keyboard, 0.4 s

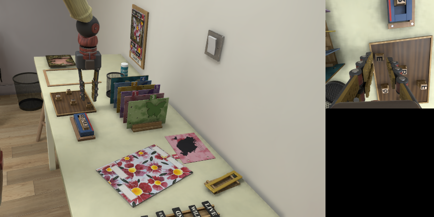R -243 533 1076, 0 100 0, -93 0 -36, 28. Camera 596, 5 46 89, 99 -11 0

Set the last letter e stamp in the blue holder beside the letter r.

> a1 f23 w3
